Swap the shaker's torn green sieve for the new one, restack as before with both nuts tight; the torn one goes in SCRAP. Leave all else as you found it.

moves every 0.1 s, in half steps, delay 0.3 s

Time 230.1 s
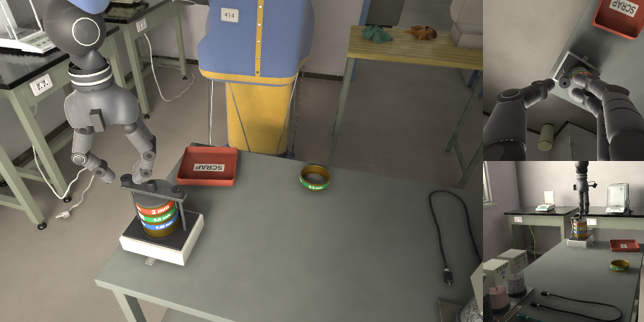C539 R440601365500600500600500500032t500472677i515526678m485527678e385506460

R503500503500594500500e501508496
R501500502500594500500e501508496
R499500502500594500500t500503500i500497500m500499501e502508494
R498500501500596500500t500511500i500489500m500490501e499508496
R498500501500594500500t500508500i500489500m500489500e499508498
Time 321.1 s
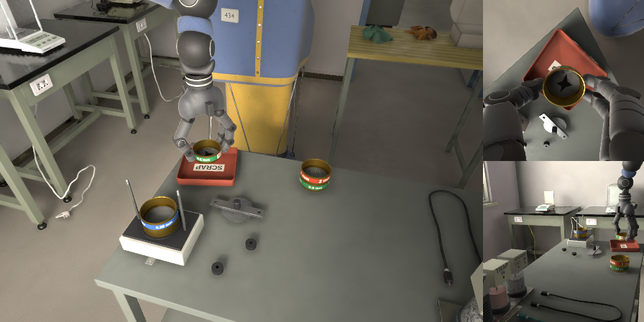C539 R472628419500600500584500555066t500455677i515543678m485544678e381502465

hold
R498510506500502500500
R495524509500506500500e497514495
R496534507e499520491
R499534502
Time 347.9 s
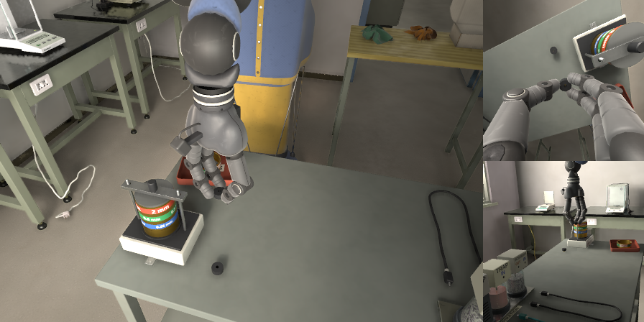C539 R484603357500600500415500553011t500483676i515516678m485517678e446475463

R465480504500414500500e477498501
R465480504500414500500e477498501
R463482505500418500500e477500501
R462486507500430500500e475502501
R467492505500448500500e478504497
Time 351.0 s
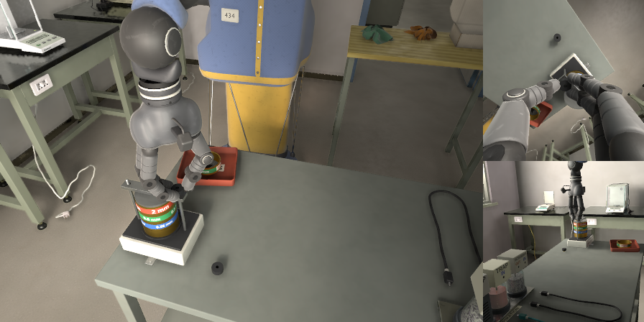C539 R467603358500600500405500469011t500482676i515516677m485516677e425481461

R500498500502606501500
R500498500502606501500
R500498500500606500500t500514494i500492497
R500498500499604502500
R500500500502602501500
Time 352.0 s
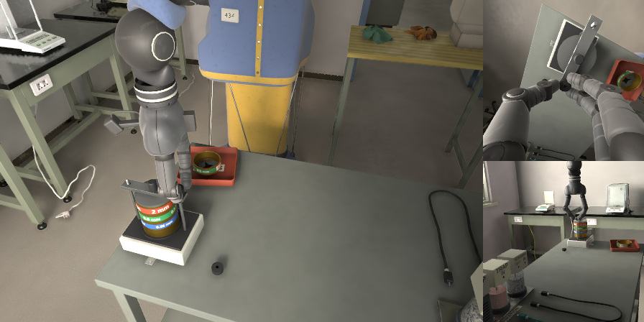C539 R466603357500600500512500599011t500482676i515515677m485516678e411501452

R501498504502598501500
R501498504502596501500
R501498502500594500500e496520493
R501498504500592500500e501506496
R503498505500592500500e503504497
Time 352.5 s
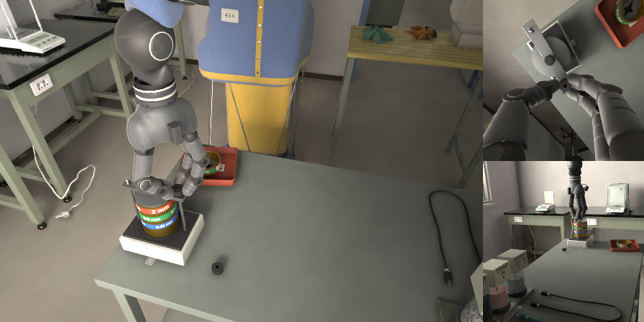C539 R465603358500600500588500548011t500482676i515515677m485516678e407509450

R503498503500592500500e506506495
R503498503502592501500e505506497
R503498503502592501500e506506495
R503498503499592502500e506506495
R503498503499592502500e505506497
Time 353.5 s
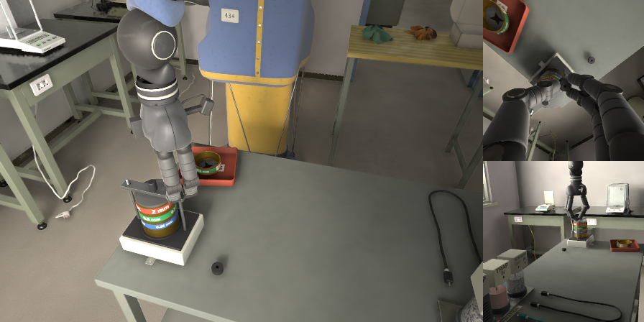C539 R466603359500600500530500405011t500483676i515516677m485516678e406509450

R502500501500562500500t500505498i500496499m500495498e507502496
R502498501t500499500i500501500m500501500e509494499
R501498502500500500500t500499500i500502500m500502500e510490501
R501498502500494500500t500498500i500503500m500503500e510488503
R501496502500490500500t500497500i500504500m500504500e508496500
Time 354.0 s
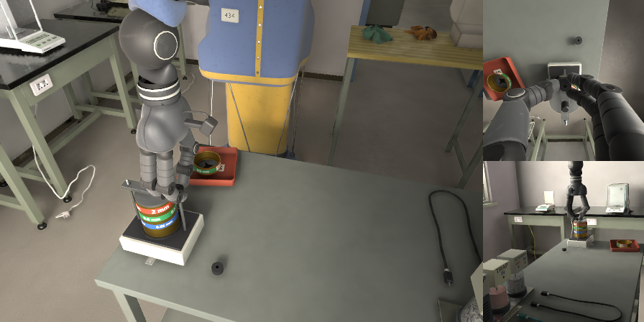C539 R466603359500600500459500409012t500481676i515516677m485516677e407507451

R501496502500484500500t500493500i500508500m500508500e504508495
R499496502500470500500i500509500m500508500
R502494501500452500500i500508501m500505501
R502492501500432500500i500503501
R501492502500414500500e513480506
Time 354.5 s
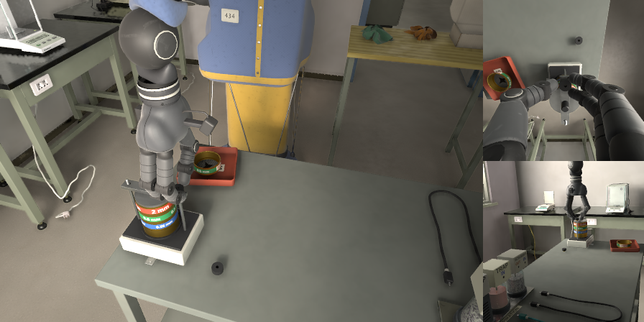C539 R466603359500600500469500405024t500476676i515522677m485523677e407505451

R499494502498404499500i500499500e515474507
R499494502498402499500
R499494502500402500500t500499501
R500496500500400500500e525474508
R501494498498400499500
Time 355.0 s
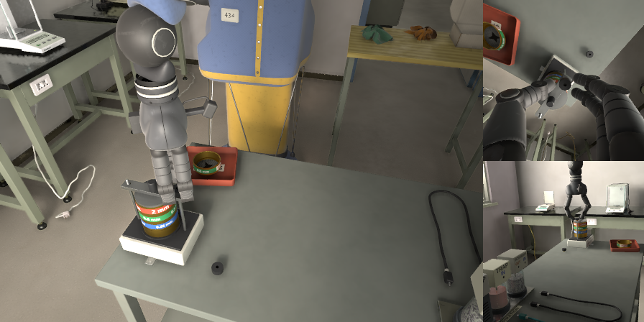C539 R466602359500600500543500410031t500473676i515526678m485526678e410499454

R502494499498398499500
R500496500499398502500e533470508
R500500500499398502500
R504496499498396499500
R502498499498396499500e533472510
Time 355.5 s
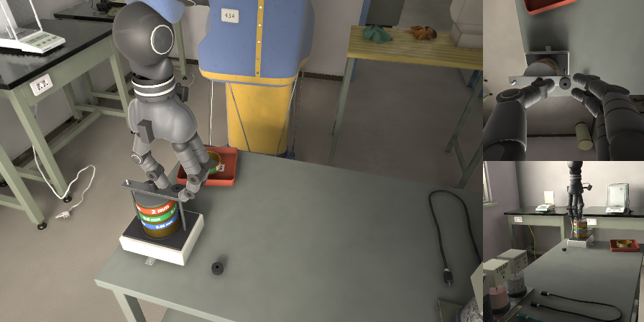C539 R465602358500600500599500484032t500472677i515526678m485526678e417490457

R502496499500396500500
R506496502500396500500
R504498501498398499500
R504498499498396499500e538476512
R504496501500398500500
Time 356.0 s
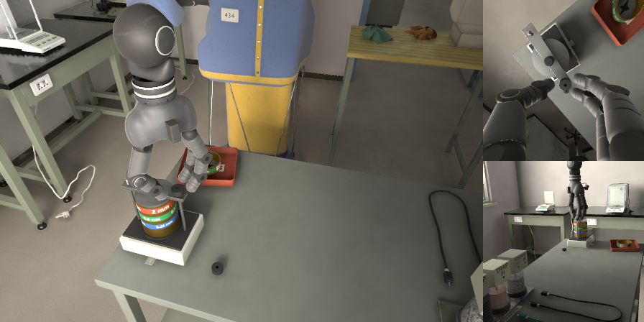C539 R465602357500600501567500574032t500472677i515526678m485526678e426480461

R506496502498402499500
R504498501498406499500e510500501
R503498503500406500500e498510493
R503500503500406500500e498510493
R504498501498406499500e502506494
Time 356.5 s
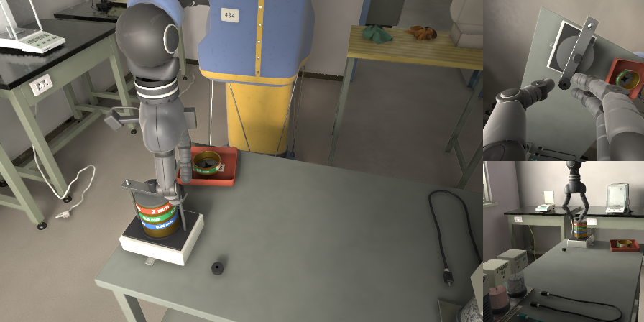C539 R466602357500600500476500597032t500472677i515526678m485526678e434474465

R505498504500406500500e502508494
R505498506500406500500e500508494
R503502503500406500500t500502500m500498500e500508494
R501502502500406500500t500506500i500495500m500494500e500508494
R501500504500406500500e499508496
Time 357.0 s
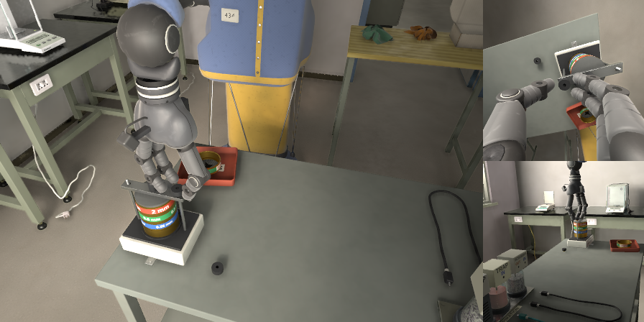C539 R467602358500600500409500542032t500472677i515526678m485526678e433474464

R503500505500412500500t500506500i500495500m500494500e499508496
R503500503500424500500t500506500i500495500m500494500e500508494
R501500502500442500500t500506500i500495500m500494500
R501498502500464500500t500506500i500495500m500494500e499508496
R501498502500482500500t500500499i500499500m500499499
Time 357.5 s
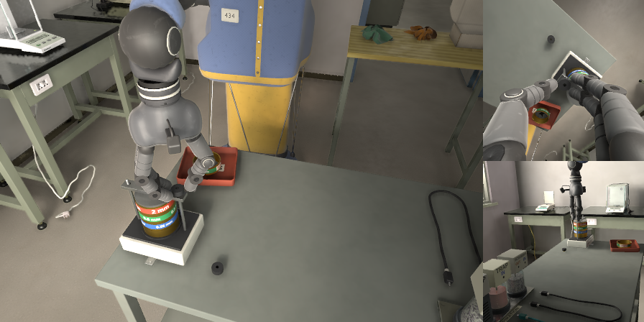C539 R467603358500600500410500457019t500479677i515521678m485520679e433474464

Rt500506497i500496498m500495497
R502498501t500511495i500492497m500491496
R502498501500500500500t500516494i500489496m500489496
hold
Rt500511496i500494498m500493498
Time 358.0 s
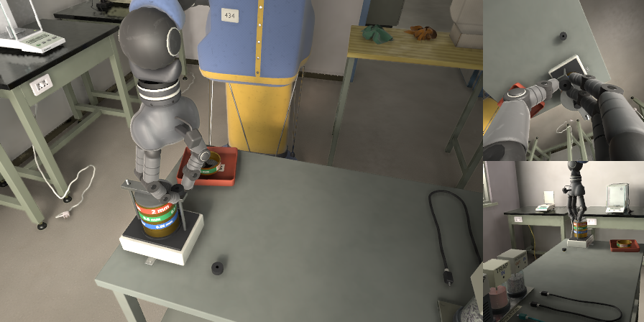C539 R466603358500600500423500437013t500481677i515518678m485516678e433474464

Rt500512495i500493497m500492497
R502496501500508500500t500514494i500491496m500490496
R502496501500522500500t500515494m500489496e485518489
R502496501500546500500
R502496499500578500500i500491497
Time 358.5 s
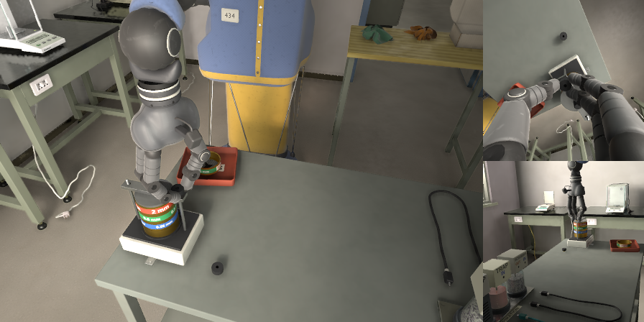C539 R467603358500600500421500438011t500483676i515517677m485516678e433475464

R502496499499598502500
R502496499499606502500
R501496498500608500500
R501496498500606500500
R501496498502606501500
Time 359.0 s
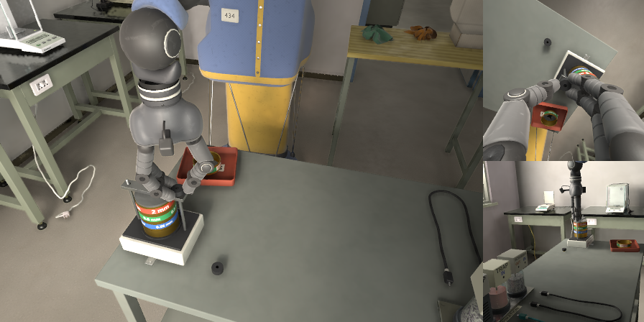C539 R467603358500600500400500507011t500483676i515517677m485515678e424482461

R501496498502606501500
R498496499500606500500
R498496501499606502500
R498496501501606502500
R499496502502604501500
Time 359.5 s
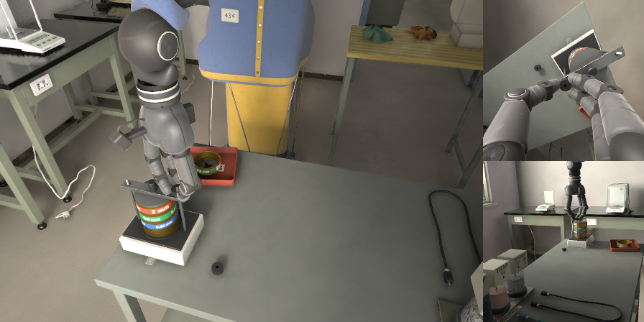C539 R466603357501600500454501589011t500483676i515517678m485515678e415492456

R499496502500600500500e488534486
R499496504500600500500
R499496504502600501500
R501496504502598501500
R501496504500596500500e493528489
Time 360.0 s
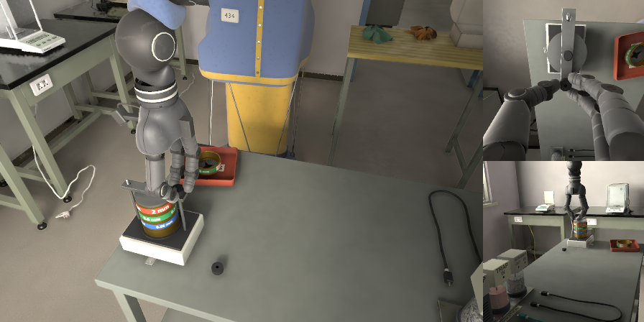C539 R466603357500600500549500587011t500483676i515517678m485516678e410501452

R501496504500594500500
R503496505502592501500
R503496505502592501500e502518492
R503496505500592500500e503504497
R505496506500592500500e506504495
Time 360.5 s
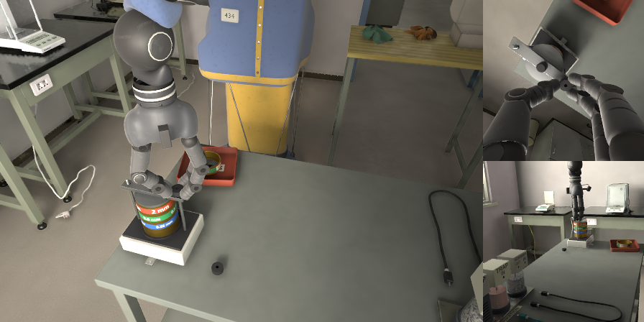C539 R465603358500600500599500514011t500483676i515518678m485516678e406509450

R505496504500592500500e506506495
R505496504500592500500e508504494
R505496504500592500500e506506495
R506496502500592500500e508506494
R506496502500592500500e508506494
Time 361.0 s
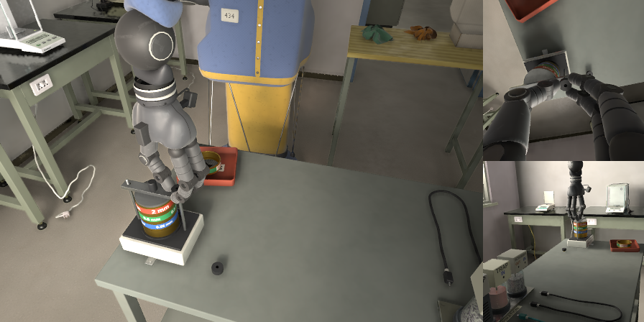C539 R465603358500600500574500432011t500483676i515518678m485516678e406509450

R506496502500592500500e508506494
R504496501500592500500e508506494
R504496499500592500500e507504496
R504496499500580500500t500509496i500493497m500493497e507502498
R504496499500542500500t500502499i500498499m500498499e511496499
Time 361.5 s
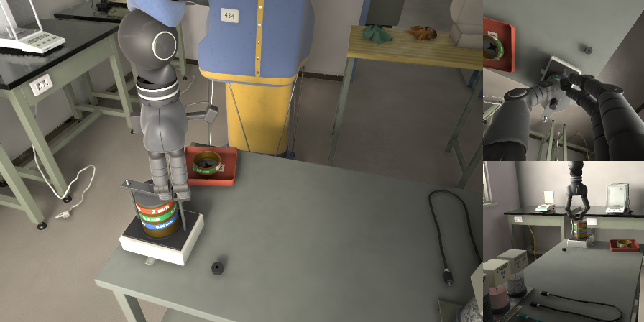C539 R466603359500600500494500400011t500483677i515517678m485515678e406509450

Rt500499500i500501500m500501500
R502496501500496500500t500498500i500503500m500503500e510488503
R502496501500490500500t500497500i500504500m500504500e509486505
R503494503500486500500t500495499i500506500m500506500e504500499
R501494502498478499500t500493499i500509500m500510500
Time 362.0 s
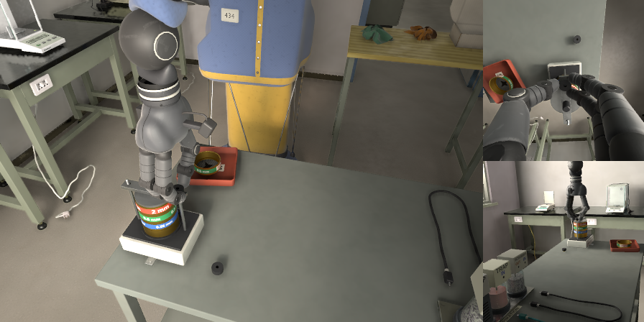C539 R466603359500600500460500408015t500480677i515518678m485517678e408506451

R500494500498462499500t500494500i500505500m500509500
R499494502500444500500m500505500
R501494502500424500500m500501500
R501494502500408500500m500499500
R499496502499402502500e521474506
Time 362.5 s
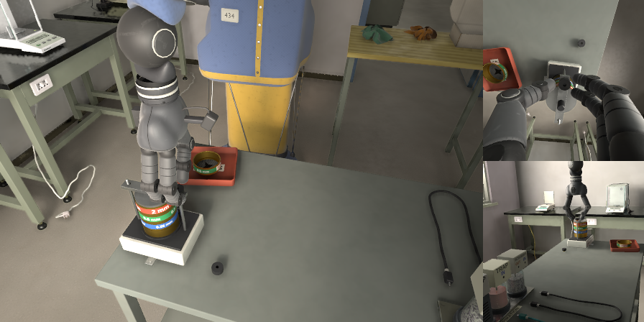C539 R466603359500600500490500400031t500473676i515526678m485527678e408504452

R500494500499402502500
R500492500500402500500
R500494500500400500500e522474509
R500496500498398499500
R502496499498398499500e526472510
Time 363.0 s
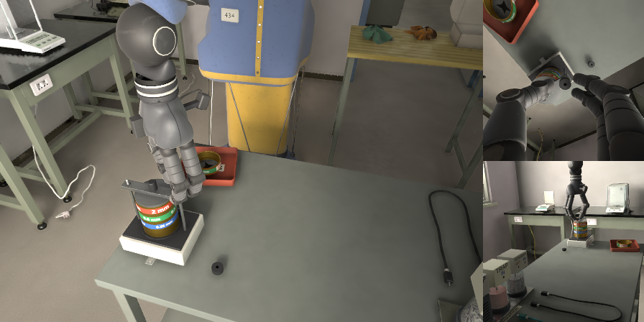C539 R465602358500600500573500432031t500473677i515526678m485526678e412496454

R501498498500398500500
R502496499500396500500
R502496499500396500500e533472510
R502496501498396499500
R504498501498396499500
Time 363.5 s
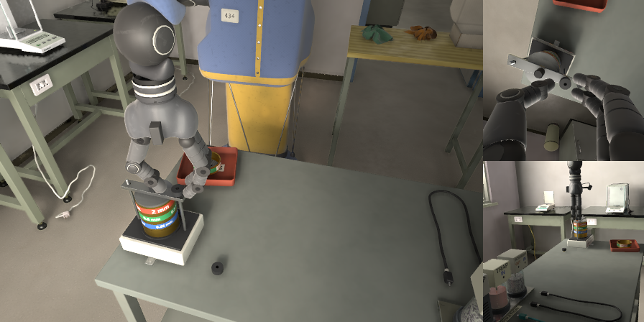C539 R465602358500600500597500523031t500473677i515526678m485526678e419487458

R504498501498396499500e540472512
R504496499500398500500
R506494502500398500500
R506498502498400499500
R504500501498404499500e516494503
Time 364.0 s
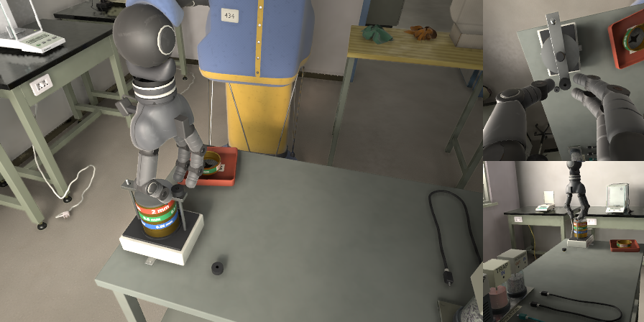C539 R466602357500600501533499594031t500473677i515526678m485526678e429478463

R504498501498406499500e504504495
R504500501498406499500e500508494
R503500503500406500500e500510494
R505500504500406500500e500508494
R505500504500406500500e502508494
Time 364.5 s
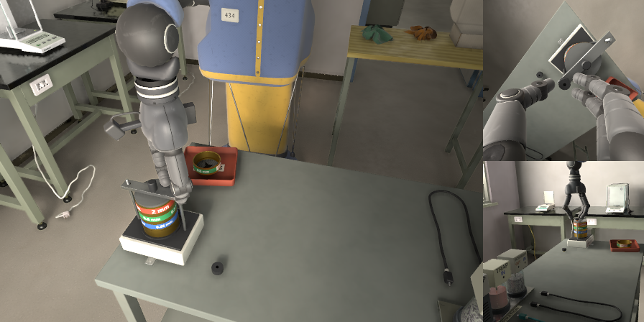C539 R466602357500600500444500583031t500473677i515526678m485526678e433474464

R503500505500406500500e502508494
R503500505500406500500t500505500i500496500m500495500e499508496
R501500502498406499500e499506496
R501500502500408500500t500505500m500495500e500508494
R501500504500418500500t500505500i500496500m500495500e500508494
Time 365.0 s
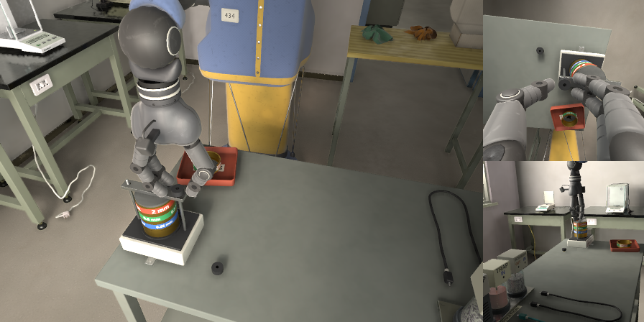C539 R467603358500600500400500507030t500473677i515526678m485526678e433474464

R503500503500432500500t500505500i500496500m500495500e500508494
R501498502500452500500t500505500i500496500m500495500
R501498502500472500500t500500499i500496500m500495500e500508494
Rt500499500i500496501m500501500
R501498502500498500500t500501499i500501500m500499499
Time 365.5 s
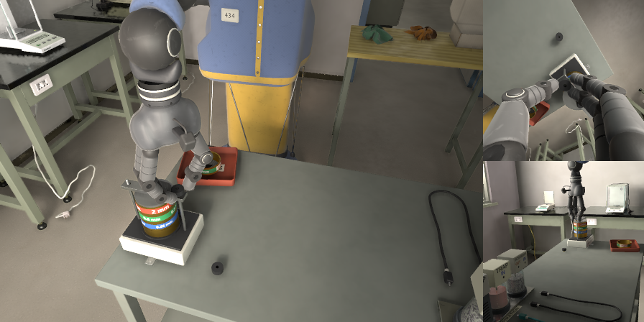C539 R467603358500600500419500441016t500481677i515520678m485518678e434474465

Rt500507498i500498499m500496498
Rt500512496i500495497m500492497
Rt500510497m500493498
Rt500510497i500493498m500492498
Ri500493498
hold
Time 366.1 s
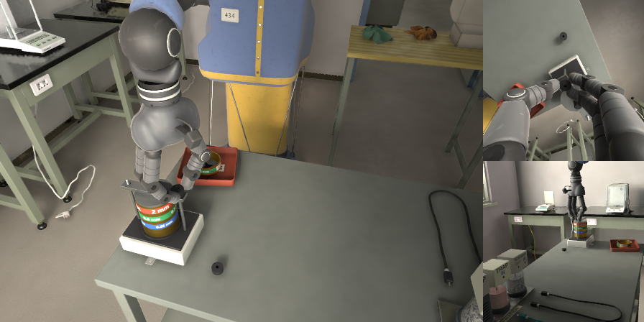C539 R467603358500600500423500437012t500483676i515518677m485516678e433474465

R502498501500506500500
R502496499500522500500e482524484
R502496499499546502500e469534480
R502498499500576500500t500510496m500492497
R502498499500594500500t500512495i500493497m500492497e477534480
R501498498500592500500t500514494i500491497m500490496
R501496498499586502500
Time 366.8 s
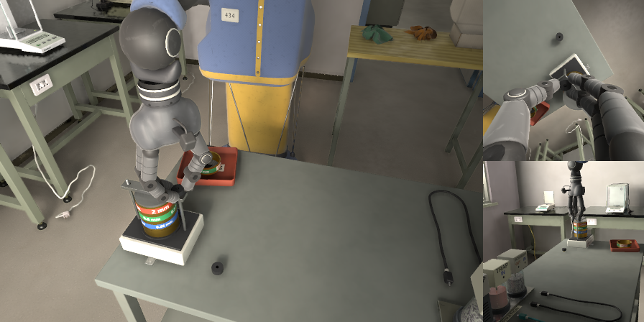C539 R467603358500600500409500459012t500482677i515517677m485516678e427479462

R501498498499592502500
R501498498500600500500
R499496498500604500500
R499498498502606501500
R498498499502608501500e485540481
